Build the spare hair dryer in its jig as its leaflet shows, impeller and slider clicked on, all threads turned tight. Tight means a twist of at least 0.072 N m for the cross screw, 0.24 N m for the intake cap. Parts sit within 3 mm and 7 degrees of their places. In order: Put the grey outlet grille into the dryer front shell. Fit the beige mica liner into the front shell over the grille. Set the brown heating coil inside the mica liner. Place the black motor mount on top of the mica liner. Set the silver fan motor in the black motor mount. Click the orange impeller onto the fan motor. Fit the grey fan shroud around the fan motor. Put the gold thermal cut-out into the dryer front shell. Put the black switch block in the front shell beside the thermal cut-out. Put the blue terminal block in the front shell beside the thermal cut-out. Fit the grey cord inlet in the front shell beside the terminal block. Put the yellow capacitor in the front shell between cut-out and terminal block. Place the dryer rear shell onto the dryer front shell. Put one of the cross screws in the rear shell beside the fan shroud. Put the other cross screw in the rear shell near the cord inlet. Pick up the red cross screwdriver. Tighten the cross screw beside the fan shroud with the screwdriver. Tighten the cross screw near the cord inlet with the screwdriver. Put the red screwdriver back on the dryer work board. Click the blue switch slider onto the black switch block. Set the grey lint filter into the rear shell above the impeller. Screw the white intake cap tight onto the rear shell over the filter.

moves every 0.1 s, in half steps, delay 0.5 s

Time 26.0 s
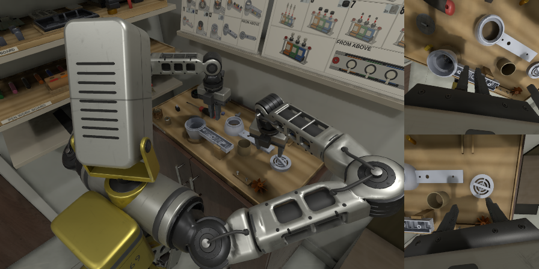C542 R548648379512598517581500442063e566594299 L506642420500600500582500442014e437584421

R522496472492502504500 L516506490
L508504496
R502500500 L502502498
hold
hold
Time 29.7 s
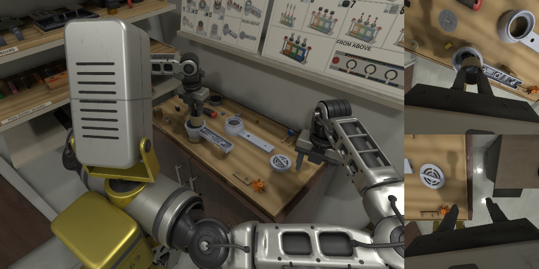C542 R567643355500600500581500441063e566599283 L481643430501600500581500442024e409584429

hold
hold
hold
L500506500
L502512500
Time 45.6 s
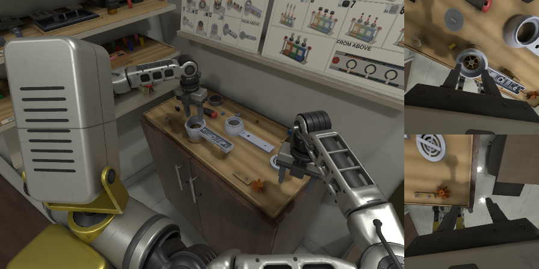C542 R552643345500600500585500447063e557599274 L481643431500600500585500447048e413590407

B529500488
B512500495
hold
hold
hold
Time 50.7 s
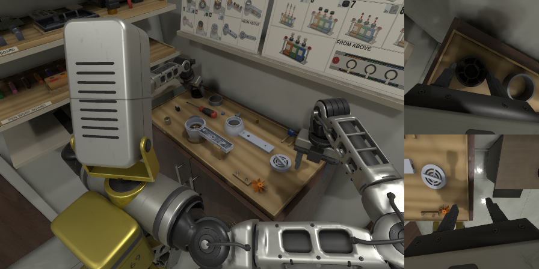C542 R566644356500600500582500442063e567599284 L481666512525590535582500443069e428614433

L465476426498468500500
L459472412498464500500e436446489
L457474406498460500500e444446483
L457480404498458502500
L457490404498460502500e458480488
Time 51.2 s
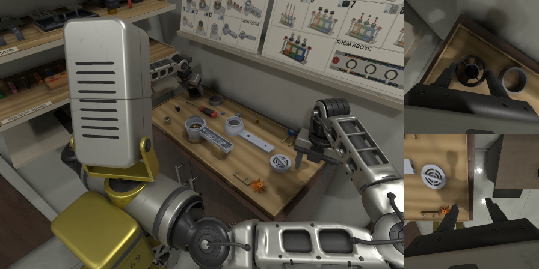C542 R566644356500600500582500442063e567599284 L477659504520590538588500453069e411602435

L459498410500462502500e464496494
L467508428500468500500
L477518450500476500500
L488536472498486502500
L494546486
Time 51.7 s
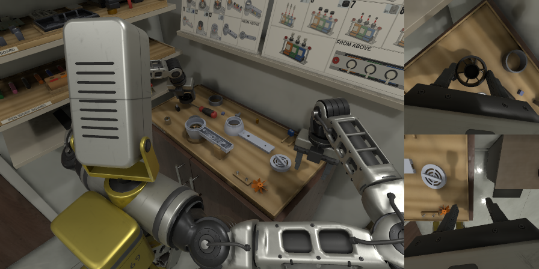C542 R566644356500600500582500442063e567599284 L467653481506590543599500487069e396591431

L498542494
L500528498
L500518500
L500512500
L500508500
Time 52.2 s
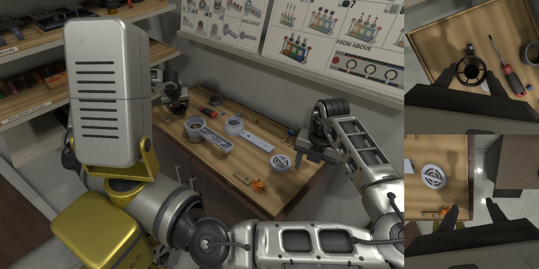C542 R566644356500600500582500442063e567599284 L460659466496590542600500509069e393593432

hold
hold
L500500500500500500513
hold
hold
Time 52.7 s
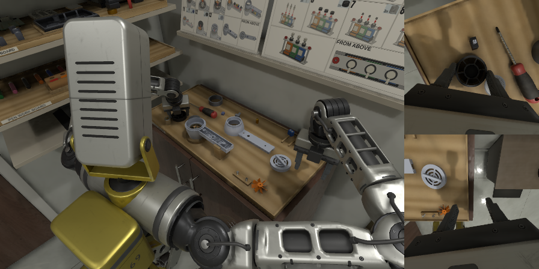C542 R566644356500600500582500442063e567599284 L460665466496590542600500508069e393595432

hold
hold
L500488500498500500500
L502466500496504500500e492482492
L502462500482512498500
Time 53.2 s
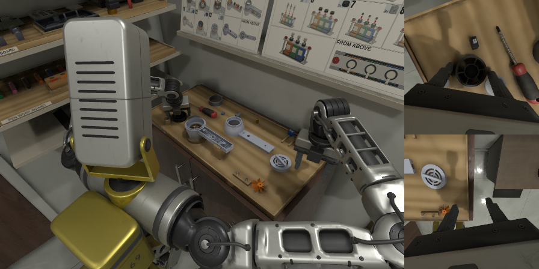C542 R566644356500600500582500442063e567599284 L460665466496591542600500508082e393595432

L502478500464524500500
L500492500458530500500
L500496500462528500500
L500496498470520502500
L500500498478514504460
L500500500486510502460
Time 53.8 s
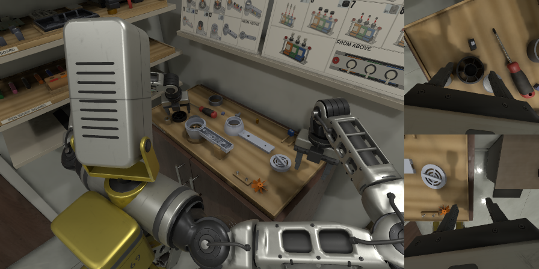C542 R566644356500600500582500442063e567599284 L460659466499594534600500502082e392594432

L498500500490508502460
L500498500494504502460
L500500500496502500463
L500500500498502500500
hold
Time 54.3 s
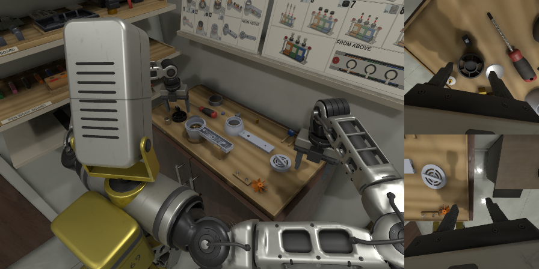C542 R566644356500600500582500442063e567599284 L460659466501600505598500482061e394597433

hold
L500500500498500500500
hold
hold
L500504500
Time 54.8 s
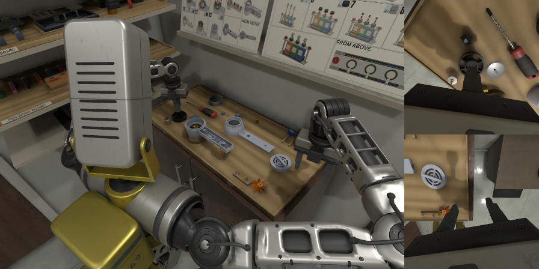C542 R566643356500600500582500442063e567599284 L460658465500600501598500479000e395597433

L500522500
L498538500
L498538500
L500526500
L502516500e504498500
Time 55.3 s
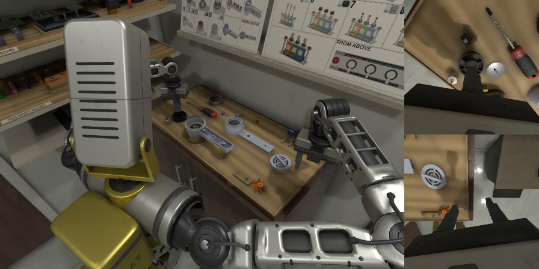C542 R566644356500600500582500442063e567599284 L460659465500600500598499479000e395598433

L500510500502500500510
L500504500502500500509
L500500500500500500500
hold
hold
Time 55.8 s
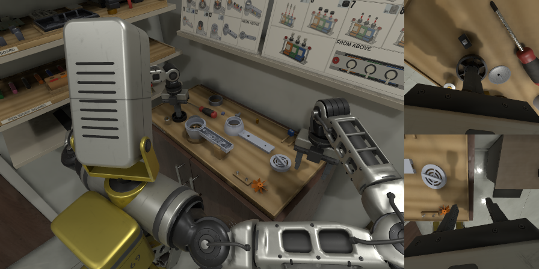C542 R566644356500600500582500442063e567599284 L460666465500600500598500479000e396600434

hold
L500470498
L504442494500502500500
L514428478500508500500
L526432458500514502500
L539436434500522500500
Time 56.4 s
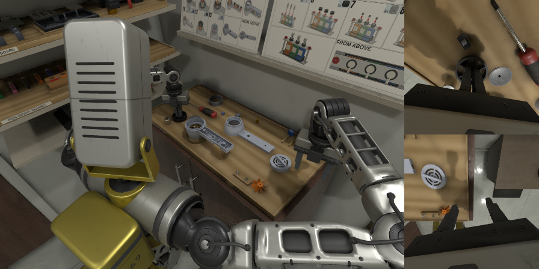C542 R566644356500600500582500442063e567599284 L460667465500600500598500478005e396600434

L549444415500526500500e524464490
L555462407500530500500e534466490
L557478407500530500500e540474492
L549490419498526500500
L537496436498522500500
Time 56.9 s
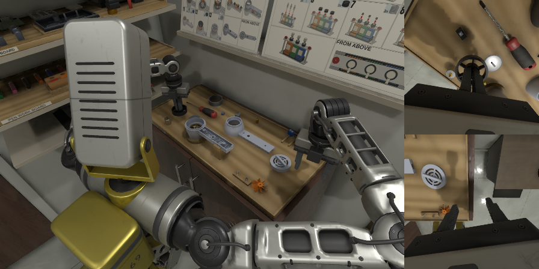C542 R566644356500600500582500442063e567599284 L464652459500600500596500471005e397593432

L526504456498514500500
L516506472500508500500
L508508486500504500500
L504508494
L502508498
